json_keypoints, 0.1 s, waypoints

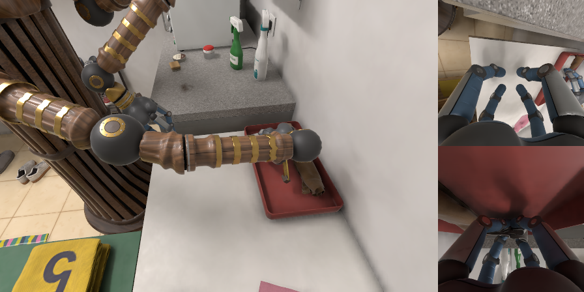R 813 107 853, -29 64 -71, -85 16 50, 9, tips 0 -15 178, 13 -2 177, -1 14 177, -14 0 177. L 448 -14 897, 47 17 -87, 11 96 24, 41, tips 0 31 179, 30 0 179, 0 -30 179, -31 0 179. Base. Camera 834 -444 1419, -26 62 -74, 94 33 -5
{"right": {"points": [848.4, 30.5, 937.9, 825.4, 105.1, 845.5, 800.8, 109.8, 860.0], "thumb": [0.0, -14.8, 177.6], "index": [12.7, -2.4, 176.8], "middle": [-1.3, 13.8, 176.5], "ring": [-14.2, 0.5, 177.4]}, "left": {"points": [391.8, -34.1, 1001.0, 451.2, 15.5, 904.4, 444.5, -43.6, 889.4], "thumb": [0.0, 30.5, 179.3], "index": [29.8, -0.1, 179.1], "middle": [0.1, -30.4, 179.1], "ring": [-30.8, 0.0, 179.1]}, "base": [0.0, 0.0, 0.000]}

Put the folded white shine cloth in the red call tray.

{"right": {"points": [848.9, 29.6, 935.1, 822.3, 104.8, 845.0, 805.3, 108.1, 855.0], "thumb": [0.0, -8.0, 174.0], "index": [4.0, 0.3, 172.1], "middle": [-0.5, 5.1, 171.9], "ring": [-2.6, -0.4, 170.9]}, "left": {"points": [392.4, -34.1, 1001.4, 451.4, 15.4, 904.3, 444.4, -43.9, 889.3], "thumb": [0.0, 31.2, 179.5], "index": [30.1, -0.1, 179.2], "middle": [0.1, -29.8, 179.3], "ring": [-31.5, 0.0, 179.4]}}
